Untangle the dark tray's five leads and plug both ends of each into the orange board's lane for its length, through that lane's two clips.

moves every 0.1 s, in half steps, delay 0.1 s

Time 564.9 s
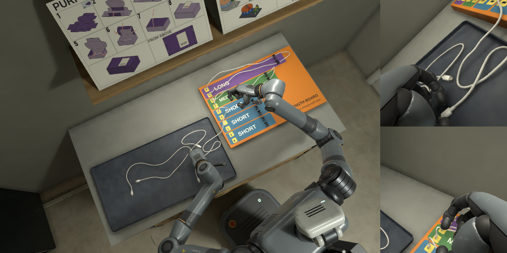C572 R536829390462586466434501575013t517526608i526567609m506544575r487540567e638828342 L491871330493600498547501412008t518471608i525436609m506456570r487460563e468810227

hold
hold
L498500500502492499500m500500501
L496500499503484497500t500500499
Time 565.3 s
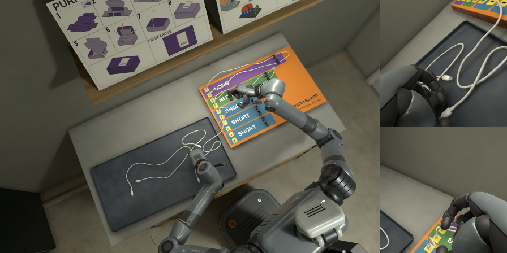C572 R536829390462586466434501575013t517526608i526567609m506544575r487540567e638828342 L490871330494600498548502412009t518472608i525436610m506456574r487460566e468810227

L494502499501478494500
L494502501502476492500
L494502499504476493500
L494502499503480495500
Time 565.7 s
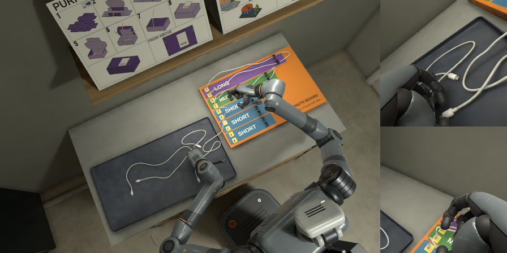C572 R536829390462586466434501575013t517526608i526567609m506544575r487540567e638828342 L489871330499600500562500421009t518471607i525436610m506456575r487460566e469812227

L496502499500486498500
L498504500500492498500
L500504500
hold
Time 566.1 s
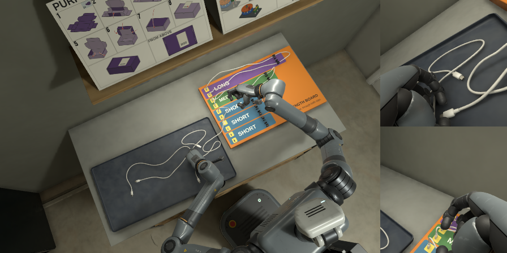C572 R536829390462586466434501575013t517526608i526567609m506544575r487540567e638828342 L489872330501600501569500428009t518471607i525436610m506456575r487460566e471815227

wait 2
Li500500499
hold
Lt500498500i500503499
Lt500496500i500505500
hold
Li500504500
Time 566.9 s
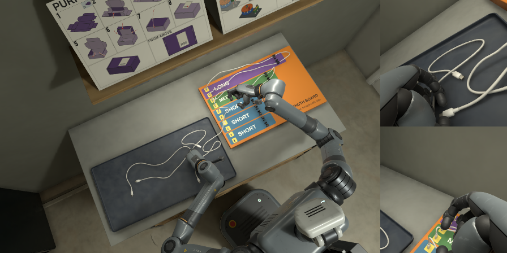C572 R536829390462586466434501575013t517526608i526567609m506544575r487540567e638828342 L489872330501600501569500427005t518469607i525440609m506456575r487460566e471815227

Lt500498500i500505500
hold
Lt500497500i500505500
Lt500500499i500501499
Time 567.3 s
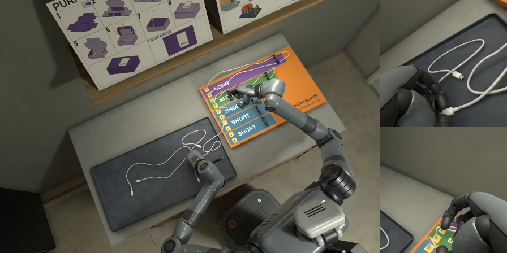C572 R536829390462586466434501575013t517526608i526567609m506544575r487540567e638828342 L489872330501600501569500427000t518467608i525444609m506456575r487460566e471815227

L500502500t501495498i500505497m500500498r500500498
Lt501491495i499508494m500500497r500500497
Lt501489495i499509494
Lt501489495i499511494m500500497r500500497
Lm500500497r500500497
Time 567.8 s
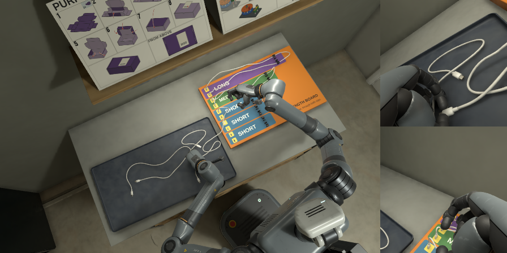C572 R536829390462586466434501575013t517526608i526567609m506544575r487540567e638828342 L489872330501600501569500427000t517466607i525445609m506456572r487460564e471815227

Lm500500497
Lm500500497r500500497
hold
Lm500500497r500499497
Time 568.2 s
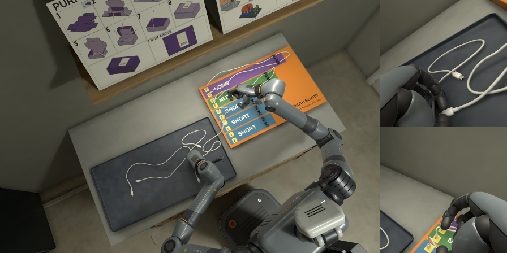C572 R536829390462586466434501575013t517526608i526567609m506544575r487540567e638828342 L489872330501600501569500427000t517466607i525445609m506456569r487460560e471815227

L500498500
L500478500m500500497r500499498
R499500498502498500500 L500456500
R487498487507490506500 L502444500
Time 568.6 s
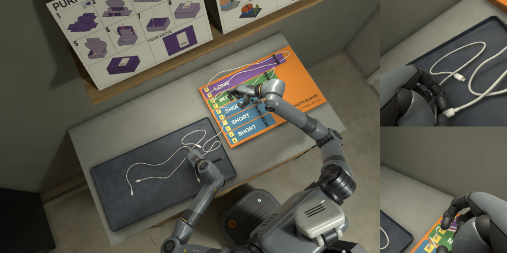C572 R536830390462586466434501575013t517526608i526567609m506544575r487540567e638828342 L489869330501600501569500427000t516466607i525445609m506456565r487459558e470814227

R475494474513478513500 L503438503500500498500t503489495m500499498r500499499
R462492462520468521500 L503434505508500483500
R453492454525462526500 L503430505518502465500e484474461
R450490449526460529500 L508426510525504455500e486474454
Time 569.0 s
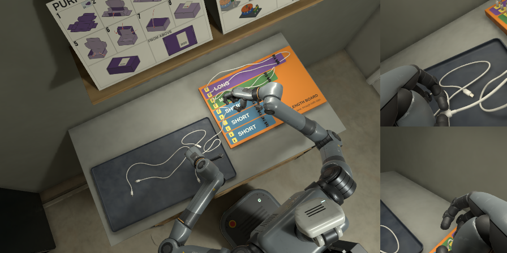C572 R529828384458585469422484561013t517526608i526567609m506544575r487540567e637830340 L490855331510599505568497427000t516466607i525445609m506455563r487458556e468810226

R450488449526460529500 L514426520528504451500
R452490452526460529500 L524436537526502451500
R451492454526458529500 L533450551526502453500
R453492456524460528500 L540464559525502457500
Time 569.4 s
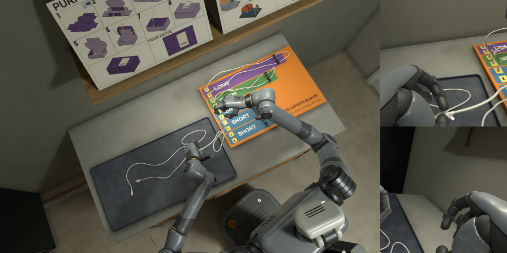C572 R518826373450582472414457529013t517526608i526567609m506544575r487540567e634833338 L495840338545586523564488424000t516466607i525445609m506455563r486458556e467807219

R456492459523464526500 L541474559522502460500
R465494465520470521500 L534482549518502469500
R475496474515478516500 L525488535513502478500
R487498487506488508500 L512494517507500487500
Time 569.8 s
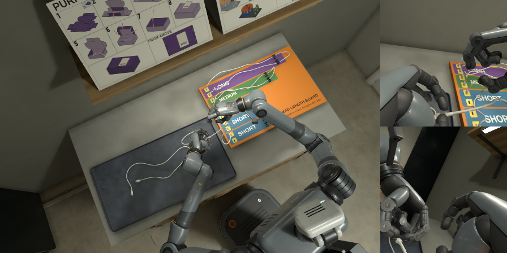C572 R509824365443577471420440499013t517526608i526567609m506544575r487540567e627834339 L504834349566567533558482421000t516466607i525445609m506455563r486458556e470814224

R497498497501496502500 L505498505
hold
R502500500 L500500498
hold
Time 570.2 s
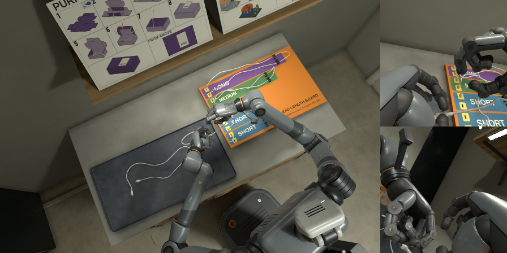C572 R508824364442576471422438496013t517526608i526567609m506544575r487540567e625834339 L505834351569564535558482420000t516466607i525445609m506455563r486458556e471815226

hold
hold
hold
hold
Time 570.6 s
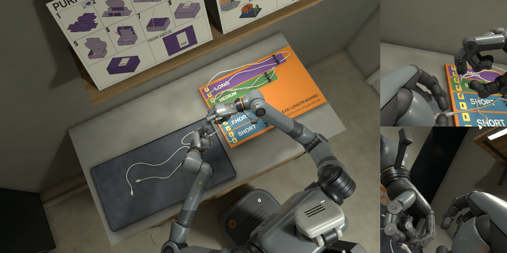C572 R508824364442576471422438496013t517526608i526567609m506544575r487540567e625834339 L505834351568564535558482420000t516466607i525445609m506455563r486458556e471815226

hold
hold
Lt504489495i499511492r500499500
hold
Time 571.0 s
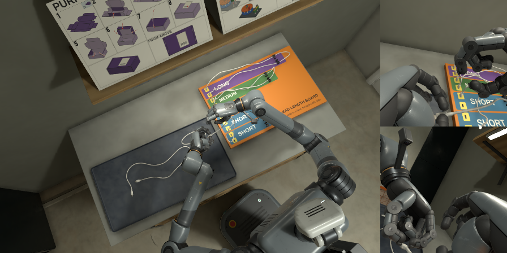C572 R508824364442576471421438496013t517526608i526567609m506544575r487540567e625834339 L505834351568564535558482420000t516466607i525445609m506455563r486458556e471815226

L500510492496500509500
L500522484489500522500
L499532477484500533500e491484504
L501542471480502541500
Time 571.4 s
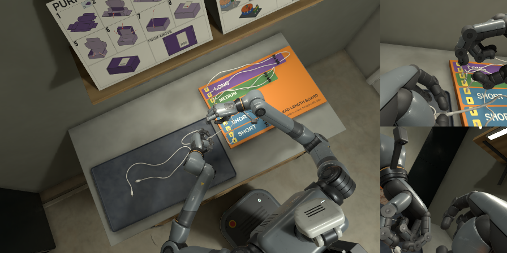C572 R508824364442576471421438496013t517526608i526567609m506544575r487540567e625834339 L505837348561573531560484421000t517466607i525445609m506455563r486457556e470815226

L500546467477502544500
L500546467477500544500
L501548469477500544500
L501548471478502542500
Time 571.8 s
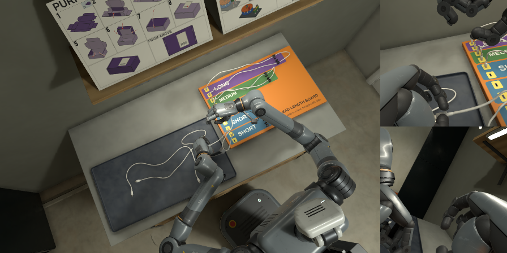C572 R508824364442576471421438496013t517526608i526567609m506544575r487540567e625834339 L504847342537591519563490423000t517466607i525445609m506455563r486457556e469812228

L502546476482502535500
L500542482485500527500
L502544484489500520500
L501548486492500517500e506508510
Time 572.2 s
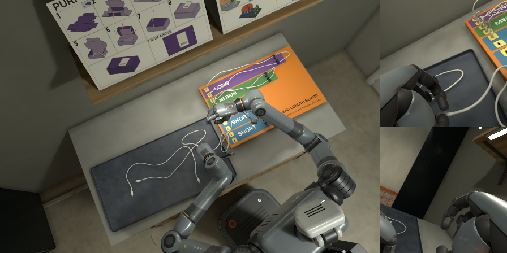C572 R508824364442576471421438496013t517526608i526567609m506544575r487540567e625834339 L503858336509599505564497424000t517466607i525445609m506455563r486457556e470813233

L503550488495500513500e506508508
L502546492495500511500
L501538494496500507500
L499530496
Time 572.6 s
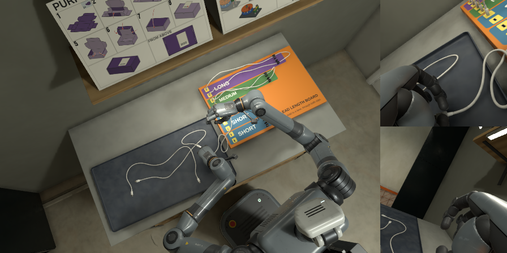C572 R508824364442576471421438496013t517526608i526567609m506544575r487540567e625834339 L503869333500600500565500424000t517466607i525445609m506455563r486457556e472815235

L500518498
hold
L500504500
hold
Lt503490496i499509494
Lt501496499i499504498
L500502500t500501500i500499500
hold
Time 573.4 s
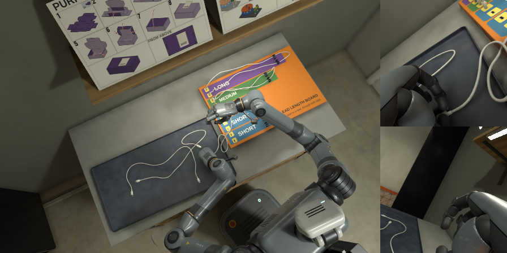C572 R508824363442576471421438496013t517526608i526567609m506544575r487540567e625834339 L503871333499600500565501424000t517467607i525445609m506455563r486457556e473817235

Lt500502500i500498500
Lt500503500i500497500
Lt500505500i500494500m500500501
Li501493500m500501505r500501504
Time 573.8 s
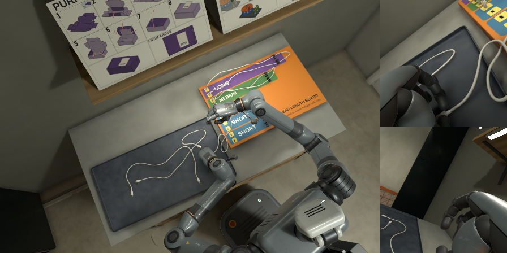C572 R508824364442576471421438496013t517526608i526567609m506544575r487540567e625834339 L503872333499600500565500424002t517468607i525444609m506455563r486457556e473817235

Lt500502500m500502507r500501505
Lm500502508r500501505
Lt500499500m500500506r500501505
Lm500499505r500501505
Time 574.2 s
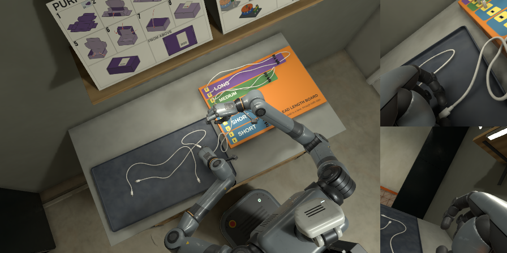C572 R508824364442576471421438496013t517526608i526567609m506544575r487540567e625834339 L503872333499600500565500424008t517472607i525437609m506457569r487458560e473817235

L498500500500494500500r500501504
L497500497500486498500
L497500497500478498500r500501501
L497500497502472499500
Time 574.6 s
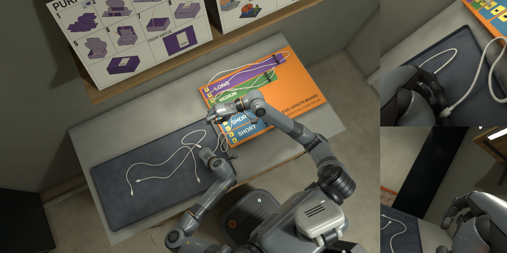C572 R508824364442576471421438496013t517526608i526567609m506544575r487540567e625834339 L502872333500600500568500427008t517471607i525437609m506456575r487459566e474818235

L497500495502472499500
L497502495500476498500
L497504497500484498500
L498506500500490500500
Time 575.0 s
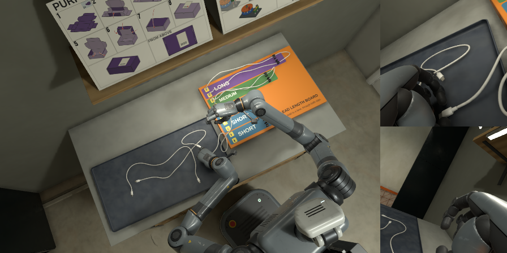C572 R508824364442576471421438496013t517526608i526567609m506544575r487540567e625834339 L502872332501600501581500442008t517471607i525437609m506456575r487460566e477821237

L500504500
hold
L500502498500500500500i500499501
Lt500500501
Lt500499501i500501501
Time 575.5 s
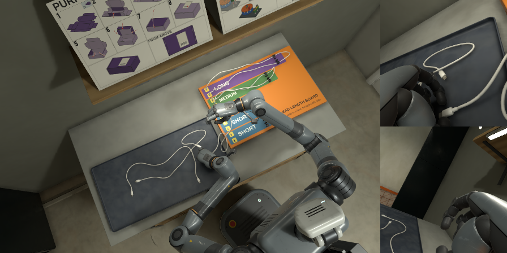C572 R508824364442576471421438496013t517526608i526567609m506544575r487540567e625834339 L501872332501600502584500446008t517471607i525437609m506456575r487460566e477822237

Lt500496500i500505500
hold
L500502500t500496500i500505500
Li500505500
hold
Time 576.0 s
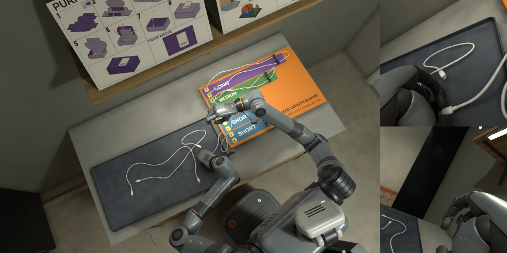C572 R508824364442576471421438496013t517526608i526567609m506544575r487540567e625834339 L501872332501600502584500446002t517467607i525441609m506456575r487460566e477822237

Lt500502500i500501500
Lt501498498i500502498m500500499
L500500500t501494497i500506496m500500497r500500497
Lt501489495i499509494
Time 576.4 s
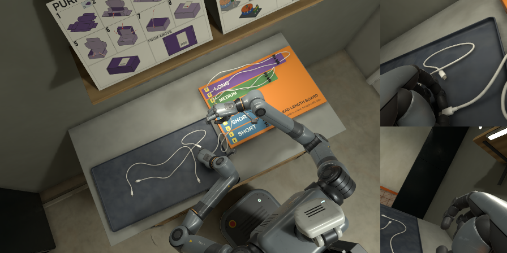C572 R508824364442576471421438496013t517526608i526567609m506544575r487540567e625834339 L501872332501600502584500446000t518467607i525444608m506456574r487460566e477822237

L500500500t501491496i499509495m500500497r500500497
Lt501490496i499510495m500500497r500500497
Lt502492498m500500497r500500497
Lm500500497r500500497
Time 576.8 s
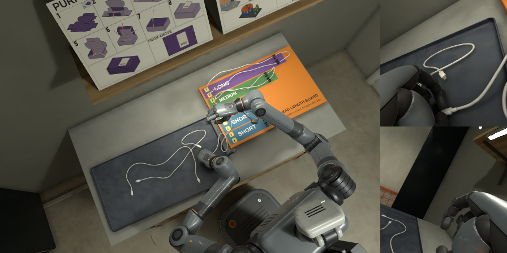C572 R508824364442576471422438496013t517526608i526567609m506544575r487540567e625834339 L501872332501600502584500446000t516464605i525444608m506456570r487460562e477822237

Lm500500497r500500497
hold
Li499511493m500500497r500499498
hold
L499488498
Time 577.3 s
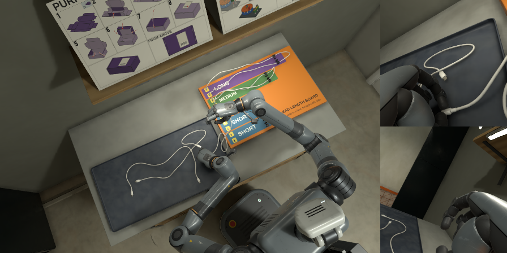C572 R508824364442576471421438496013t517526608i526567609m506544575r487540567e625834339 L502872332501600502584500446000t516463605i525444609m506456567r487460559e477822237

L499466498t503493498m500499498r500499499
L501448504
L502442509500500498500
L503444515507504487500i499511492r500499499
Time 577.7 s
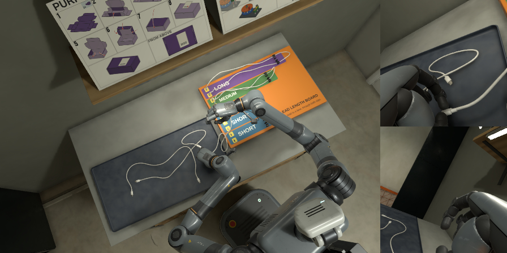C572 R508824364442576471421438496013t517526608i526567609m506544575r487540567e625834339 L501866332502600502584500446000t516464606i525445609m506455564r487458557e476821238

R500500500500502500500 L502448519517508473500e484486474
R502502499493510496500 L500448525525512463500e483488459
R507506497483522492500 L500444533531512456500e489496458
R513510499476536488500e523522471 L503444538531512454500
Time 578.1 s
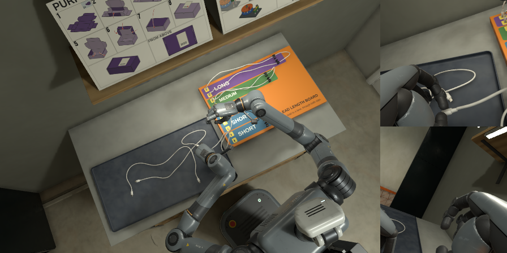C572 R508824364442576471421439500013t517526608i526567609m506544575r487540567e626835338 L502854337520597512580491441000t516464606i525445609m506455564r486457557e474818234

R516512500470544487500e522528460 L503446540530514454500
R518512500468546486500e515530456 L503450538529514456500
R516512502468546486500e502528455 L502452535529512457500
R512510501474538488500 L501460529524510467500
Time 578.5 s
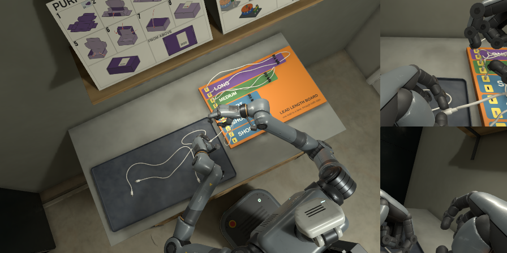C572 R511827364441576472421451536013t517526608i526567609m506544575r487540567e631840330 L505841346553580529568480430000t516464606i525445609m506455564r486457557e473819228

R508508500482528490500 L501470523518506476500
R506504501489516495500 L501486513510502486500
R502502500496506499500 L501496504503500495500
R500500500
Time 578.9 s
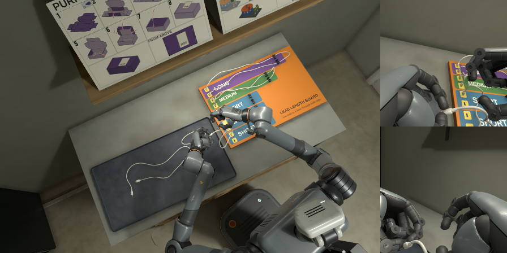C572 R513829364440576474428463559013t517526608i526567609m506544575r487540567e629844324 L505834351569564535560477424000t516464606i525445609m506455564r486457557e474820227

hold
L500500500
Lt503493499i499512491
hold
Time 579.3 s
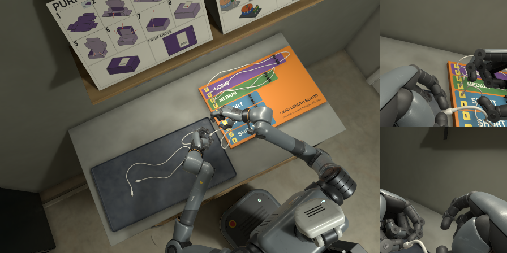C572 R513829364440576474428463559013t517526608i526567609m506544575r487540567e629844324 L505834351569563535560477423000t516464606i525445609m506455564r486457557e474821227

L502502500
hold
hold
hold
R493510488495496505500t500501500i500499500
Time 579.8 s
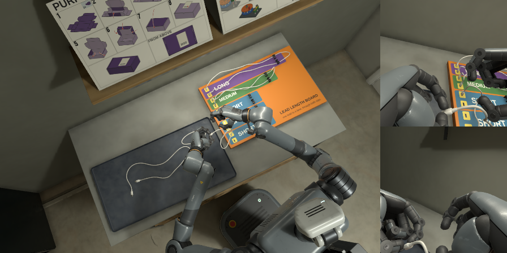C572 R513829364440576474428463559013t517526608i526567609m506544575r487540567e629844324 L506834351569563535560477424000t517464606i525445609m506455564r486457557e474821227

R483518475488492507500
R480516471488492507500
R485512470492494506500
R488504471495496505500t500501499
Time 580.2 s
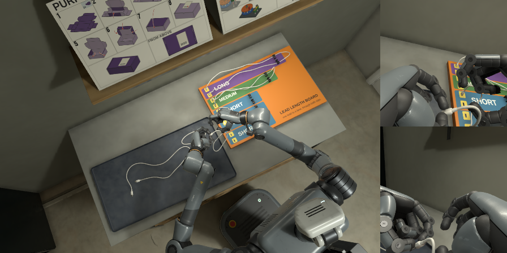C572 R510831360438571467427464558012t517526608i526566609m506544575r487540567e629845322 L506834351569563535560477424000t517464606i525444610m506455564r486457557e474821227

R494496474
R497496485
R499500494
hold
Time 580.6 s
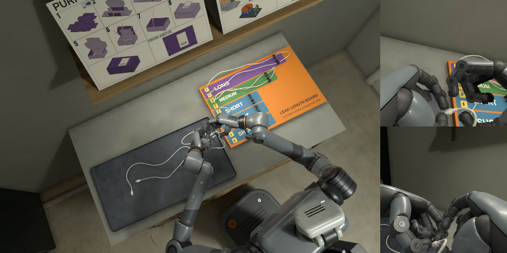C572 R509831354437569464427464558011t517527607i526566609m506544575r487540567e628846320 L506834351569563535560477423000t517464606i525445610m506455564r486457557e474821227

hold
hold
R493506496501502502500t500502501i500497500 Lt503494498i499512489
R487512495t500501500i500498499
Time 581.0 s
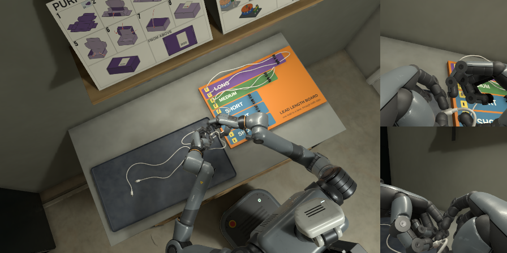C572 R509832354437569465427463558011t517527607i526566609m506544575r487540567e628846319 L506834351569563535560477423000t517464607i525445609m506455564r486457557e474821227

R489510495501502502500t501506498i500493497m500500498r500500498
Rt500503500i499496500m500500501r500500501
Ri500496501m500500501r500500501
Rt500496501i500497501m500500501r500500501
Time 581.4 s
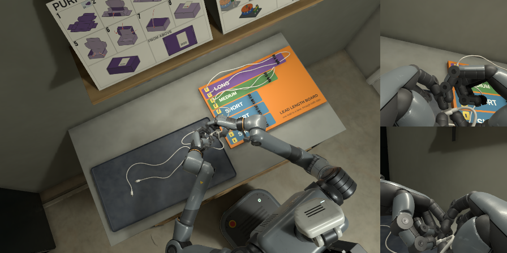C572 R507833353436569466428462558004t517531607i525560608m506544574r487540566e627847318 L506834351569563535560477424000t517464606i525445609m506455564r486457557e474821227

Ri500496501
Ri499495500
Ri500495500
Ri500495500
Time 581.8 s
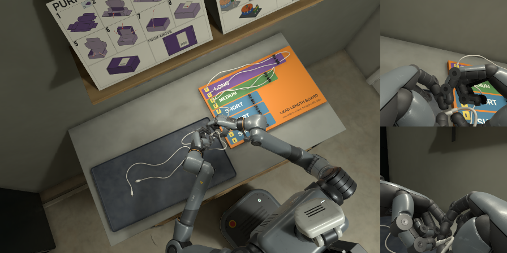C572 R507833353436569466428462558006t517528607i525557609m506544575r487540567e627847318 L506835351569563535560477424000t517464606i525445609m506455564r486457557e474821227

Ri500495500
Ri500495499
Ri500495499
Ri500496499
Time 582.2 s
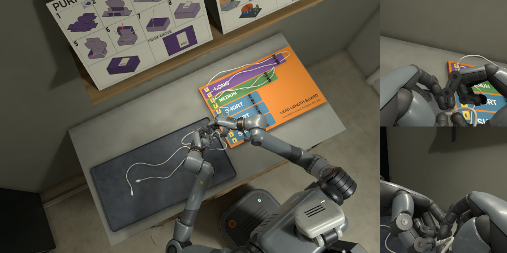C572 R507833353436569466428462558003t517527607i524551609m506544575r487540567e627847318 L506835351569563535560477424000t517464606i525445609m506455564r486457557e474821227

Rt501504499i500497498m500500499r500500499
Rt501511496i499492494m500500497r500500497
Rt500504500i500500501m500500501r500499500
Rt500502500i500497499m500500501r500500501
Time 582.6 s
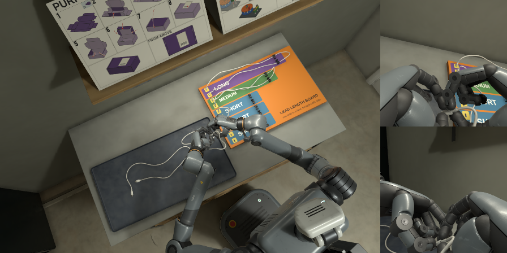C572 R507833353436569466428462558000t518531607i524549608m506544573r487540565e627847318 L506835351569563535560477423000t517465606i525445609m506455564r486457557e474821227

Rt501509497i499491494m500500499r500500499
Rt502515493i499485489m500500497r500500497
Rt503517492i499484487r500500497
Rt503517492m500500497r500500497
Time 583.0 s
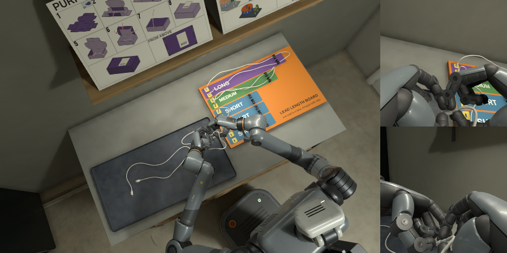C572 R507833353436569466428462558000t517532607i524549609m506544573r487540565e627847318 L506835351569563535560477424000t517465606i525445609m506455564r486457557e474821227

Ri499484487m500500497r500500497
Rm500500497
Ri499483487m500500497r500500497 L500498500
hold
